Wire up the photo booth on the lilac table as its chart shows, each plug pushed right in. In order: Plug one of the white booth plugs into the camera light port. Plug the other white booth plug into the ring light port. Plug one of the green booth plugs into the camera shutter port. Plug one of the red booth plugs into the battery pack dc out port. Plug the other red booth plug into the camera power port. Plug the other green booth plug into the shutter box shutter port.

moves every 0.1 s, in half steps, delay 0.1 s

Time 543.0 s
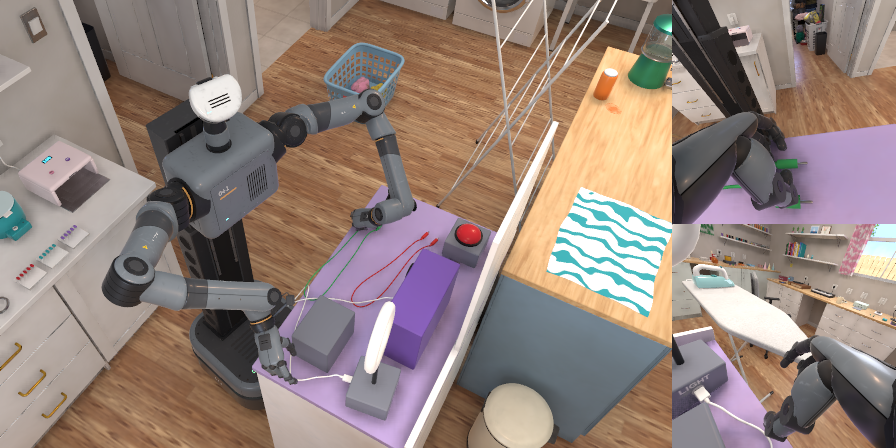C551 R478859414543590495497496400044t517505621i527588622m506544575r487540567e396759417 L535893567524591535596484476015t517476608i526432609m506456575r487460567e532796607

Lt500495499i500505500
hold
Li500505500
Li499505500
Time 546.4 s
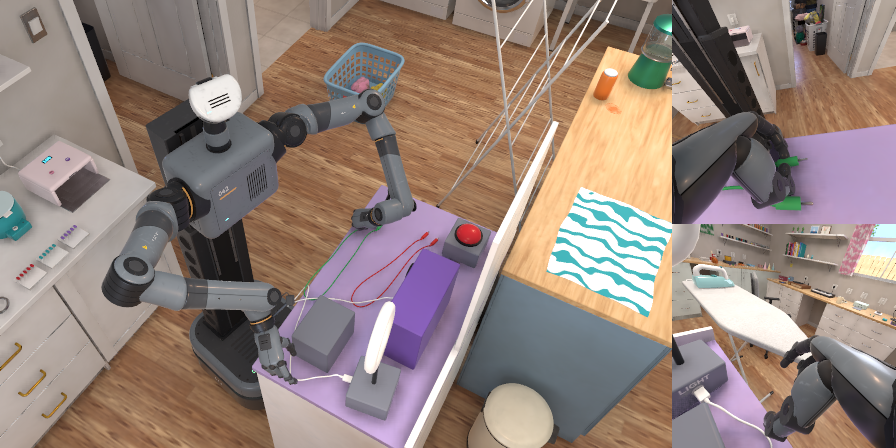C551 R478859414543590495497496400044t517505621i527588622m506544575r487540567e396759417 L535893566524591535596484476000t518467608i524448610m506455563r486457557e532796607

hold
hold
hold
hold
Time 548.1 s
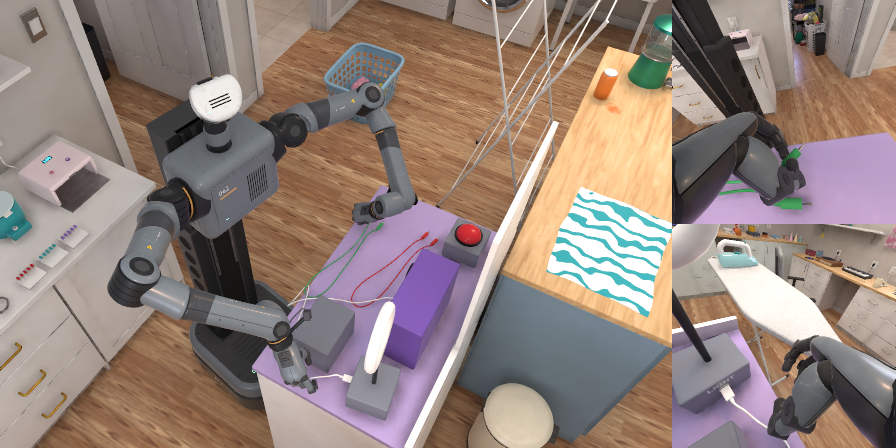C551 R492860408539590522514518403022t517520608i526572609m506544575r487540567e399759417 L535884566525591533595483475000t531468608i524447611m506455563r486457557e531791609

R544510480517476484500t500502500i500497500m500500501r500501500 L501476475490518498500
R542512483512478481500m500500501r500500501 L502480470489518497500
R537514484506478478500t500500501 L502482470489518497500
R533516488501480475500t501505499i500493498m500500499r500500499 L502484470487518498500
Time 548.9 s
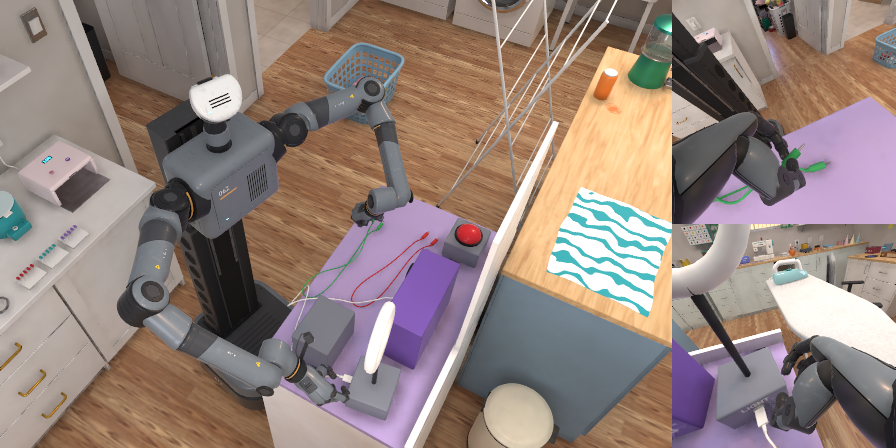C551 R510864404553574542549514414015t518525607i526568608m506544575r487540566e401775413 L537876553535593509585473455000t531468608i524447611m506455563r486457557e532787609

R518508502484486480500 L501490469487518495500
R517504506484486483500 L502490470487518495500
R513504507483486485500e457600510 L504490472487518495500e503498500
R510500507485486490500e449618518 L502490473489516497500e503496497
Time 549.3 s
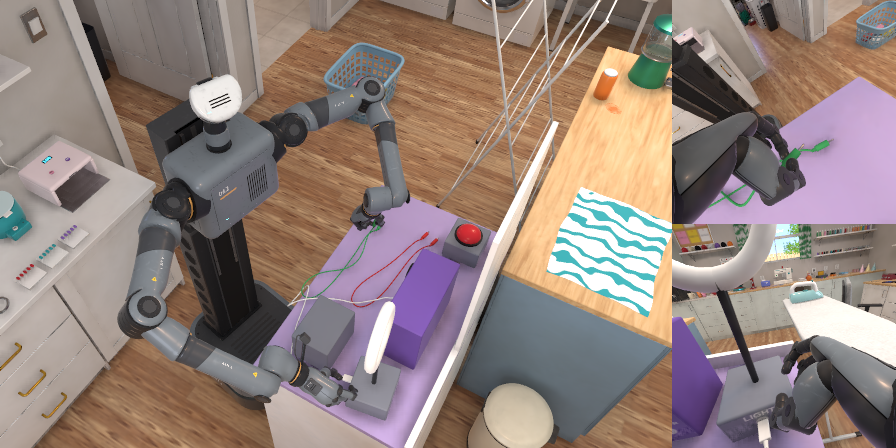C551 R515865405558572538559495420016t517525608i526569609m506544575r487540567e397787413 L538874545538592495577466446000t531468608i524447611m506455563r486457557e532786608

R501500501486488494500e463590522 L499492476490514498500
R501496501492492494500 L499494484494508497500
hold
hold
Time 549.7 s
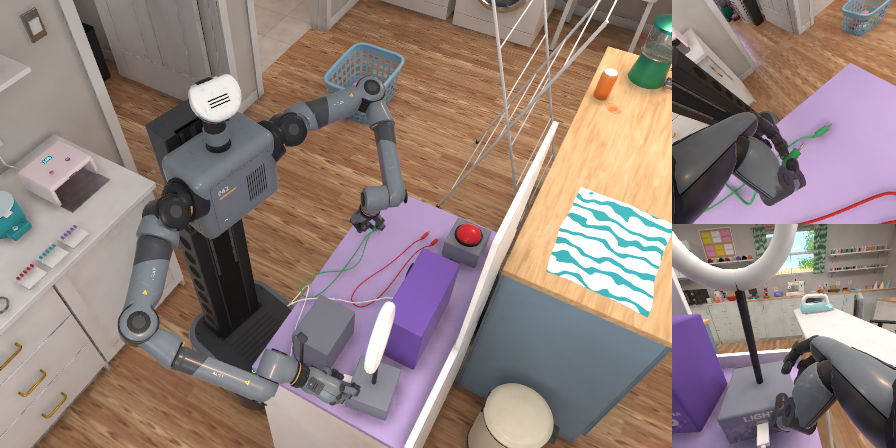C551 R515865405558572537565486425016t517525608i526569609m506544575r487540567e390807416 L538872541539591487571461442000t531468608i524447611m506455563r486457557e532785608

hold
R499500501500500500500 L500500500
hold
L499500499500502500500
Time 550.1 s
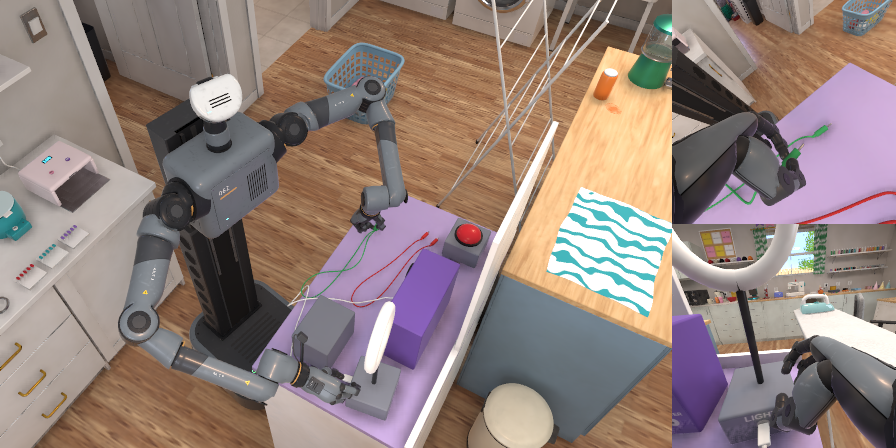C551 R515865405558572537565486425016t517525608i526569609m506544575r487540567e389807416 L538872541539591487571461442000t531468608i524447611m506455563r486457557e532785608

L500502494500504500500
L500506483499510499500
L499510470497518494500
L497512456496526493500e512538475
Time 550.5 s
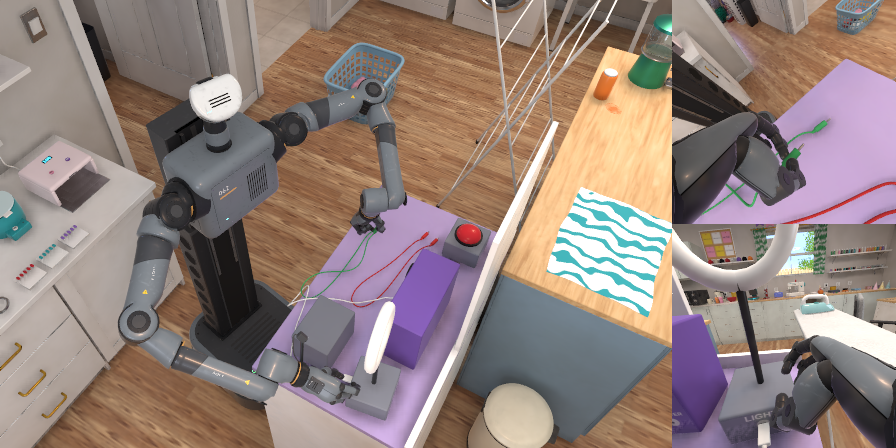C551 R515865405558572537565486425016t517525608i526569609m506544575r487540567e389807416 L538873538539591484568460438000t531468608i524447611m506455563r486457557e533787606

L495514442495534491500e512554466
L494516426493540487500e514560459
L488516409489548486500e513562449
L483514392486560485500e506572445
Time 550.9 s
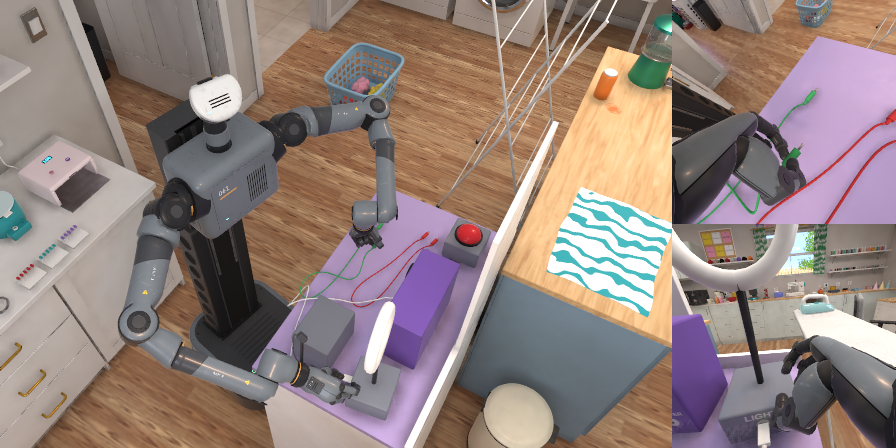C551 R515865405558572537565486425016t517525608i526569609m506544575r487540567e389807416 L537876526540587471549453426000t531468608i524447611m506455563r486457557e536797599

L477510373481570482500e496582443
R500500500 L470504361474574484500e486586447
L469494359471574486500e474586458
L474486371468568489500e463584472
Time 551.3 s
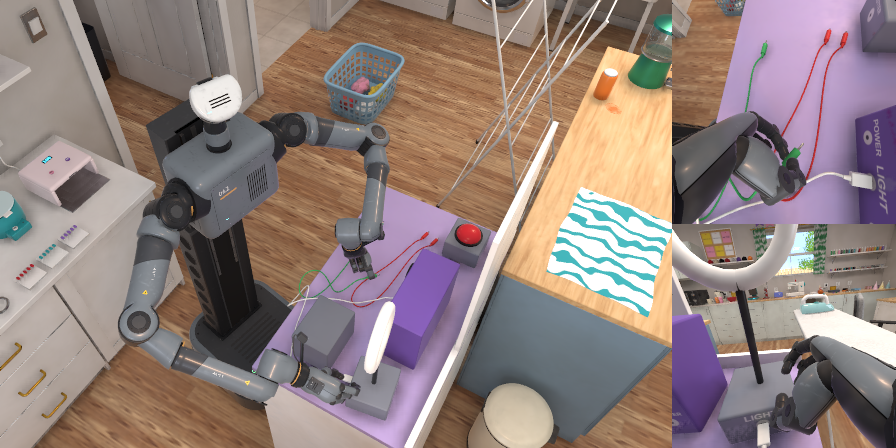C551 R515865405558572537565486425016t517525608i526569609m506544575r487540567e389807416 L531878493523575438497437423000t531468608i524447611m506455563r486457557e536815587

L482482391468558492500e454582483
L490482408469548496500e447580487
L496484424472540499500e439576488
L502486438473532501500e434570488
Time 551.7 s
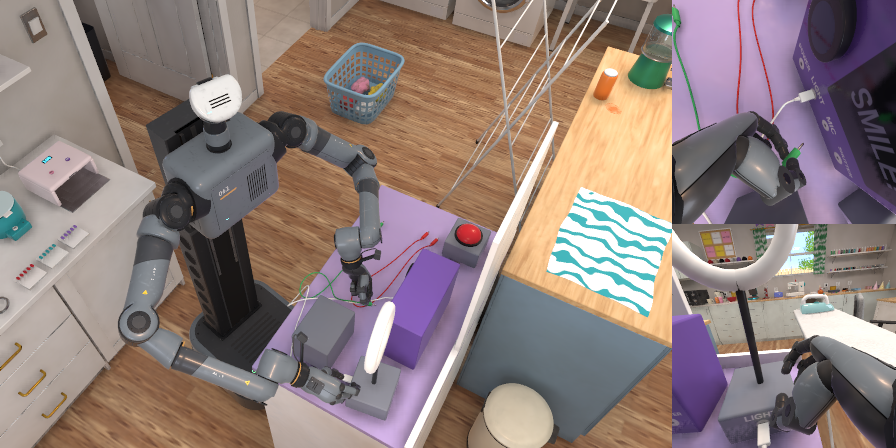C551 R515865405558572537565486425016t517525608i526569609m506544575r487540567e389807416 L527874471499560420468424443000t531468608i524447611m506455563r486457557e526833581

L507492452476524501500e432564487
L509498463480518502500e437554486
L511502473483514502500e444542484
L510502482486510502500e454532489
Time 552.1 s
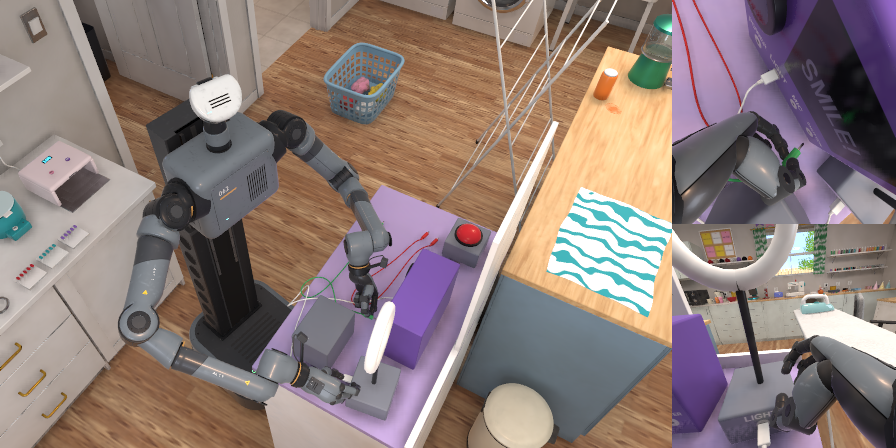C551 R515865405558572537565486425016t517525608i526569609m506544575r487540567e389807416 L528872460482546413460416464000t531468608i524447611m506455563r486457557e513846577

L507504490490506501500e463524491
L504504496494502500500e476514495
L502500496497500500500e489506497
hold
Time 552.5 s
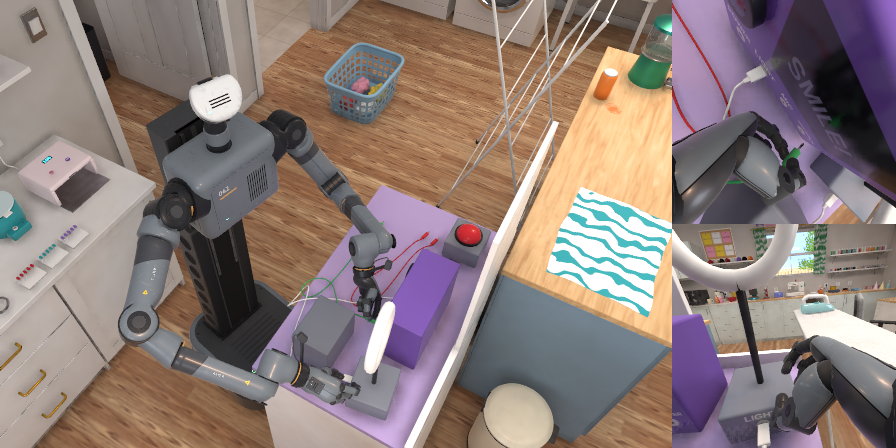C551 R515865405558572537565486425016t517525608i526569609m506544575r487540567e389807416 L530872457476539411459413473000t531468608i524447611m506455563r486457557e505852575

L500500500
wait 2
L503508500502502496500
L506518500503506492500
L508520500503506492500
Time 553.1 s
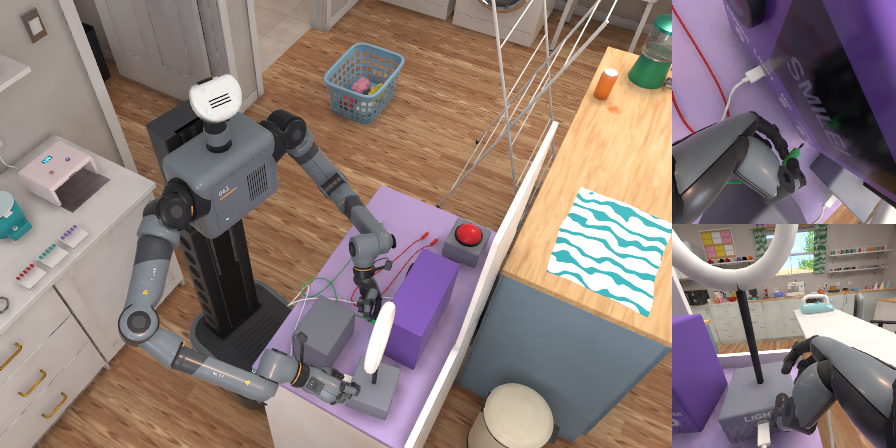C551 R515865405558572537565486425016t517525608i526569609m506544575r487540567e389807416 L530872456477539411459413473000t531468608i524447611m506455563r486457557e505852575

L508520500503506492500
L506520500503506489500
L504520499503506489500
L504520499503506492500
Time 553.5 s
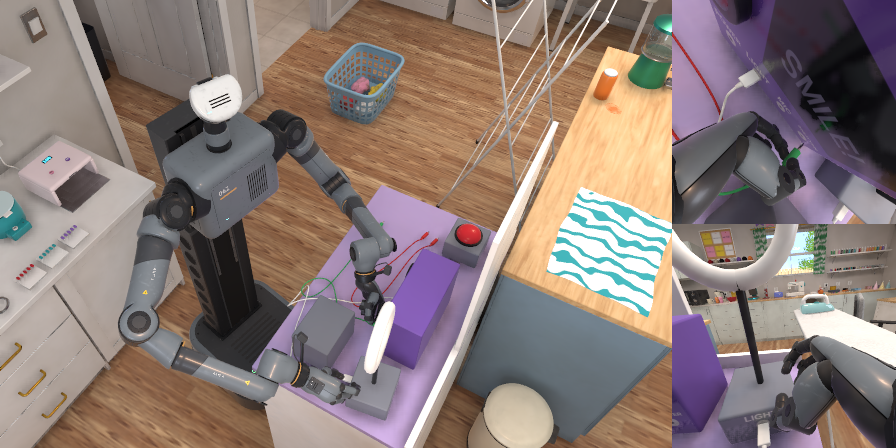C551 R515865405558572537565486425016t517525608i526569609m506544575r487540567e389807416 L531878457475544413450418473000t531468608i524447611m506455563r486457557e506851575

L504520499503506492500
L503520500505504490500
L501520499505504490500
L501520499505506490500
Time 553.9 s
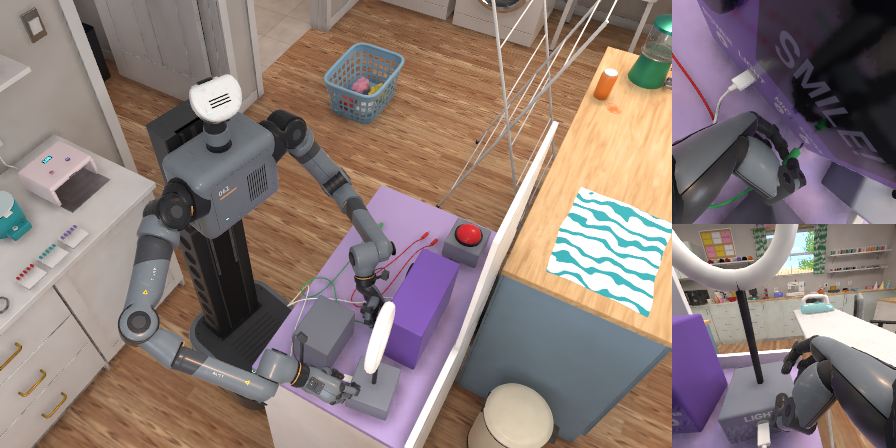C551 R515865405558572537565486425016t517525608i526569609m506544575r487540567e389807416 L532883456475548416444422473000t531468608i524447611m506455563r486457557e507850575

L500518500503506492500
L501512501
L500504503500500497500e493504501
L499500501
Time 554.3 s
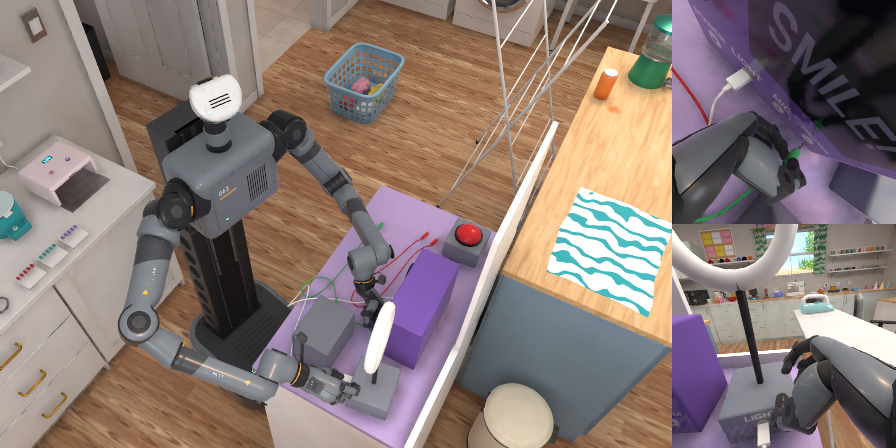C551 R515865405558572537565486425016t517525608i526569609m506544575r487540567e389807416 L532886456474551418438426473000t532468608i524447611m506455563r486457557e508850575

hold
hold
R500482506499498499500e499474493
R498462513497496500500e497456489
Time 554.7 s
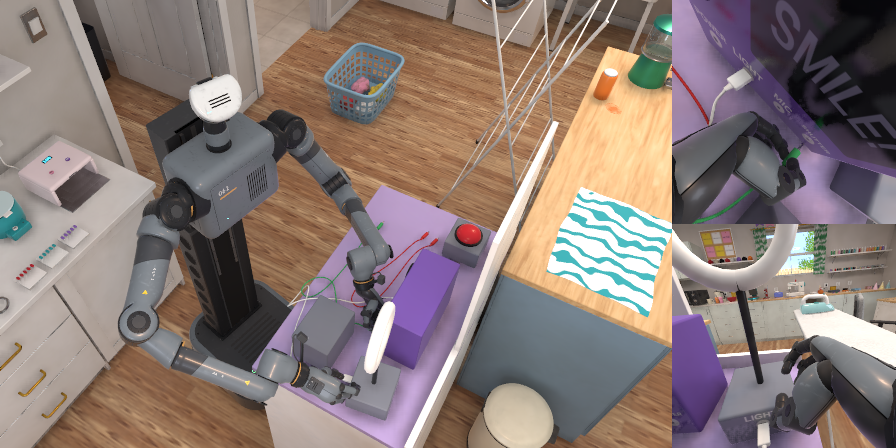C551 R515865405558572537565486425016t517525608i526569609m506544575r487540567e389807416 L532886456475551418438427473000t532468608i524447611m506455563r486457557e507850575

R495450527496494498500e493448490
R495446544499492496500e487446493
R501444562502490493500e496452493
R511448578504488493500e497478497
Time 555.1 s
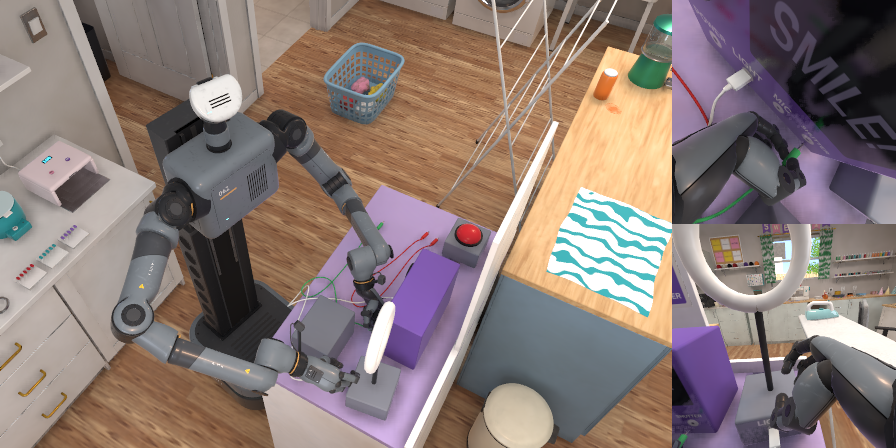C551 R515857410558572538567484428016t517525608i526569609m506544575r487540567e388796414 L532886456475551418438427473000t532468608i524447611m506455563r486457557e507850575

R520452585506486495500e504498499
R527456587507488493500e510510499
R536456587509490495500e523526501
R540458586510492496500
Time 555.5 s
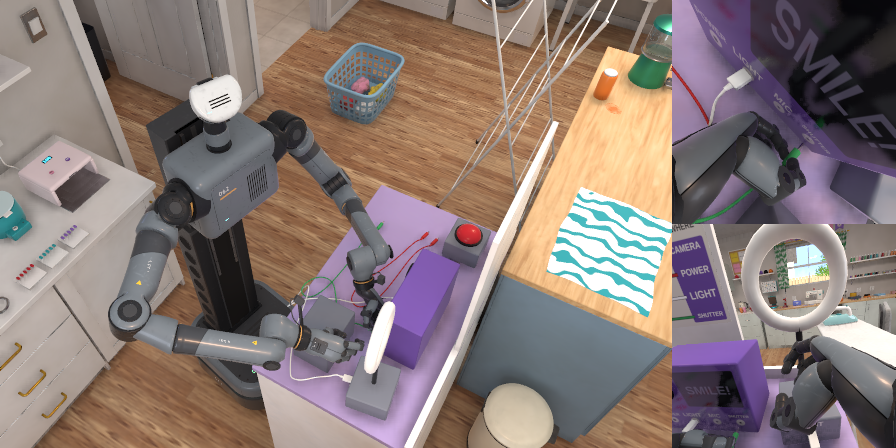C551 R519844429558566547573482434016t517525608i526569609m506544575r487540567e389794414 L532887456475551418438426473000t532468608i524447611m506455563r486457557e507851575

R546462580509494497500
R556464574510498499500
R567468568511502500500
R576474560511506503500
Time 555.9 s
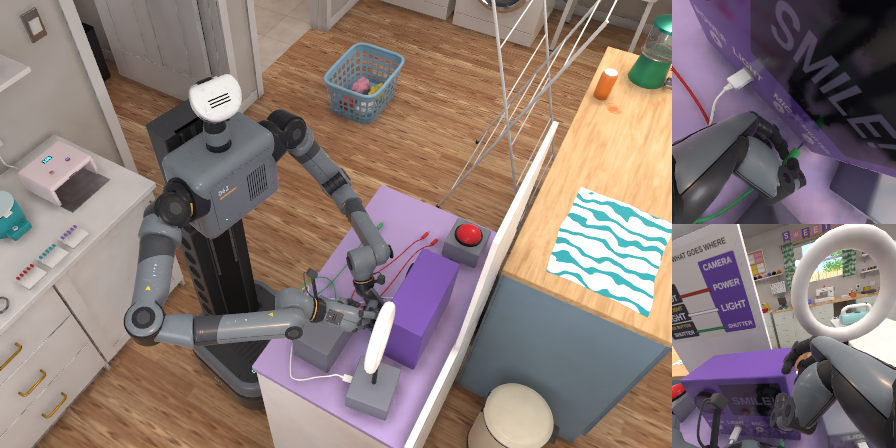C551 R529836447557561554576486436016t517525608i526569609m506544575r487540567e398802415 L532886456475551418438427473000t532468608i524447611m506455563r486457557e507850575

R581482545513512505500
R581490531514516506500
R567500519511516506500
R551510510508514506500
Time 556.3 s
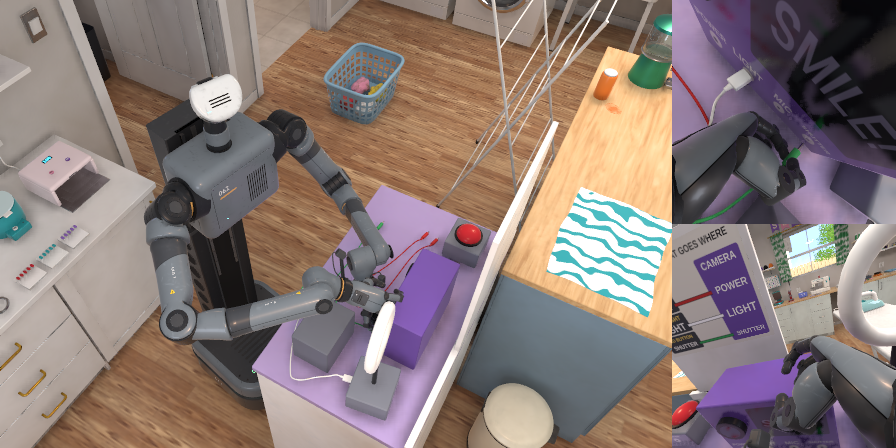C551 R546832458559558556571495430016t517524608i526569609m506544575r487540567e417809419 L532886456475551418438427473000t532468608i524447611m506455563r486457557e507850575

R527510502506508503500
hold
hold
hold
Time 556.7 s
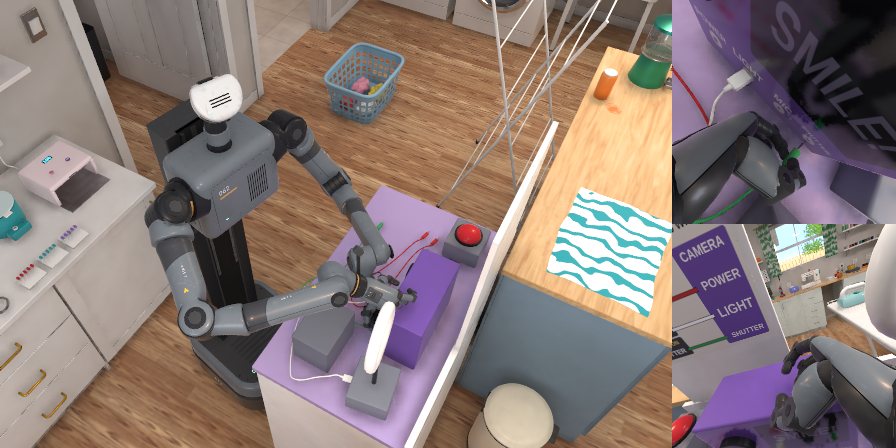C551 R554833459561557555567500425016t517524608i526569609m506544575r487540567e424811422 L532886456475551418438426473000t532468608i524447611m506455563r486457557e507850575

L500500500500502500500
R500502500 L500498500499504499500
R500504500 L499496501497504497500
R500506500
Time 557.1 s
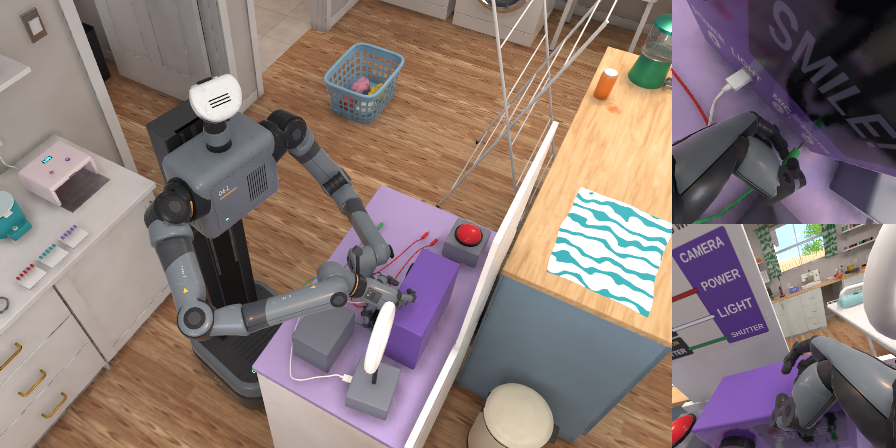C551 R553833459561557555566500425016t517524608i526569609m506544575r487540567e424811422 L532886456474551418437427474000t532468608i524447611m506455563r486457557e507850575

R499506501
R497508500
R500510500
R500510500
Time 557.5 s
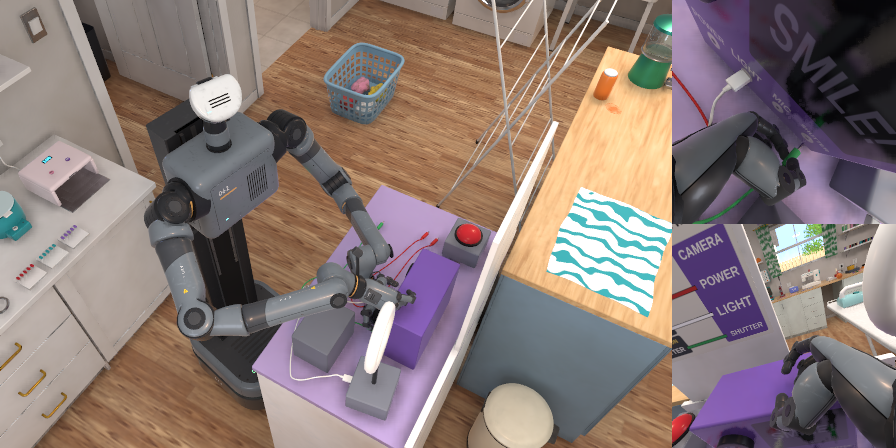C551 R553835459561557555566500425016t517524608i526569609m506544575r487540567e424812422 L532886456474551418436427476000t532468608i524447611m506455563r486457557e507850576

R500510500
R500512500
R500512500
R500510500
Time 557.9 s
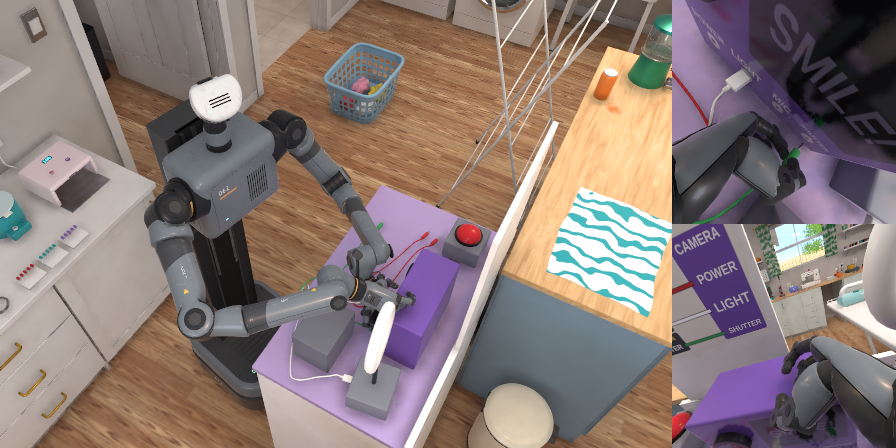C551 R553837459561557555566500425016t517524608i526569609m506544575r487540567e424813423 L532886456474550418436427476000t532468608i524447611m506455563r486457557e507850576

R500500500
hold
hold
hold
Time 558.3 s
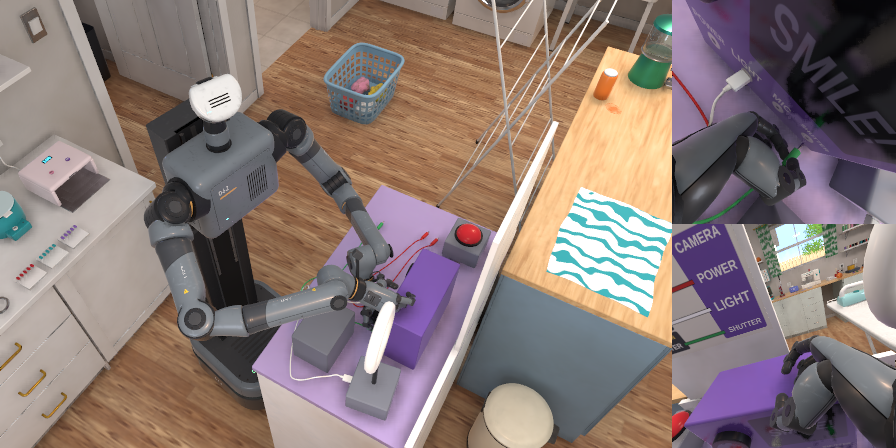C551 R553838459561558554567500425016t517524608i526569609m506544575r487540567e424813423 L532886456474550418436427476000t532468608i524447611m506455563r486457557e507850576

hold
hold
R500518500
R499532499r500499500
R499536499
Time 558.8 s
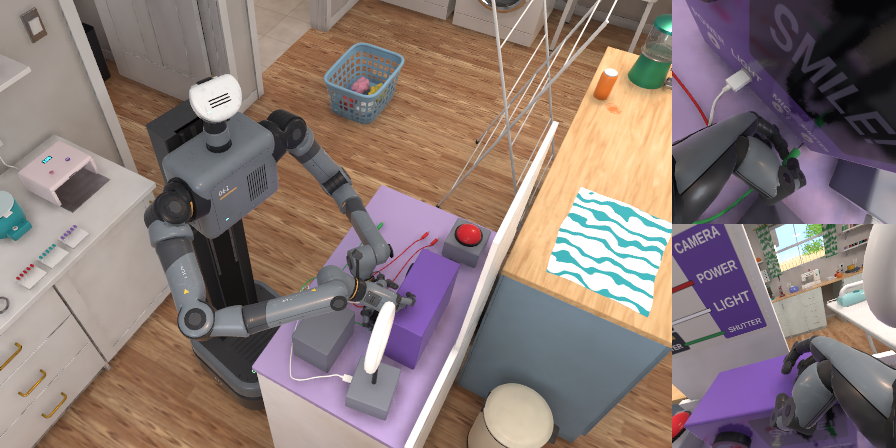C551 R553838459562557554567499425016t517524608i526569609m506544575r487540567e424813423 L532886456474550418436427476000t532468608i524447611m506455563r486457557e507850576

hold
hold
Rr500500499
hold
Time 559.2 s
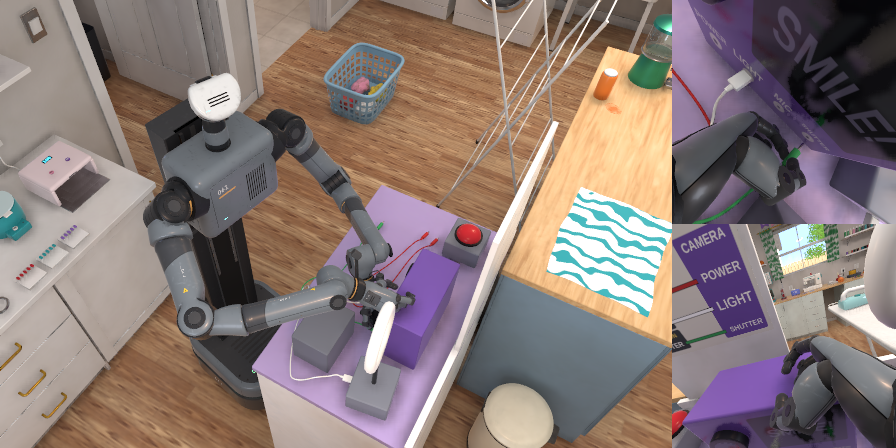C551 R553838459562558553567497426016t517524608i526569609m506544575r487540567e424813423 L532886457474550418436427476000t532468608i524447611m506455563r486457557e507850576

hold
L504502496
L506504495
hold
hold
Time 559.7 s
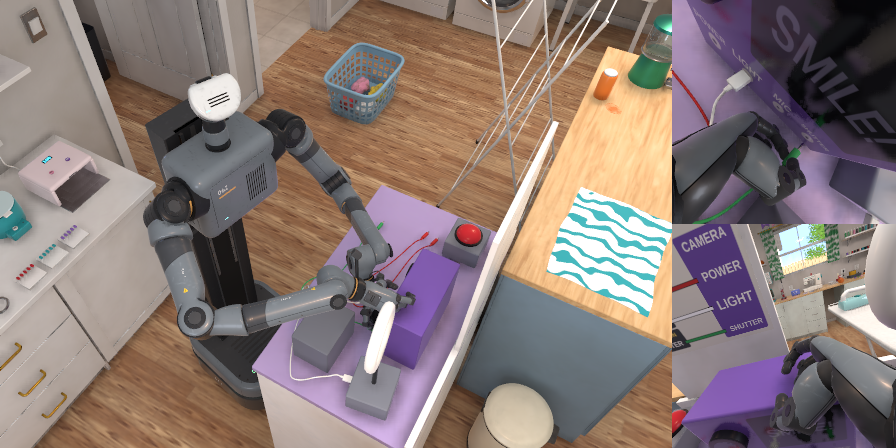C551 R553838459561559553567496426016t517524608i526569609m506544575r487540567e424813423 L532886456474550418436427476000t532468608i524447611m506455563r486457557e507850575

hold
L506502495501500501500
Rr500501500 L510502493
L510502493503500503500
L510502493
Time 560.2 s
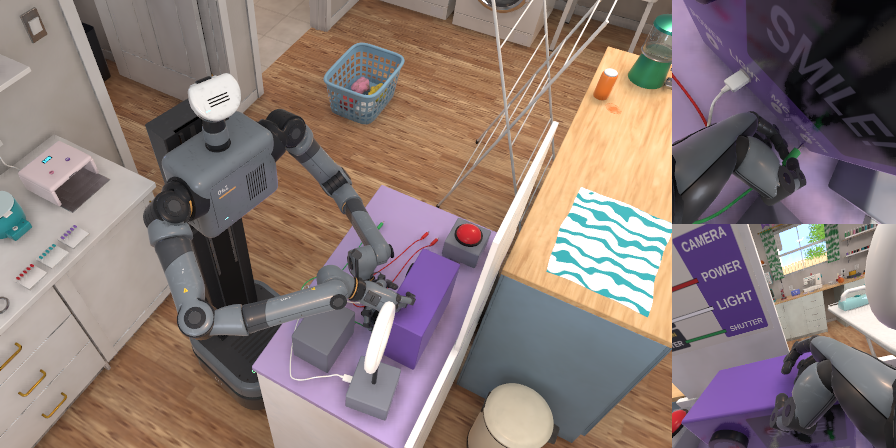C551 R553838459561559553567496426016t517524608i526569609m506544575r487540567e424813423 L533886456474551418436427475000t532468608i524447611m506455563r486457557e507850575

L510502493
L510504493
L510502493
Rr500499500 L510502493
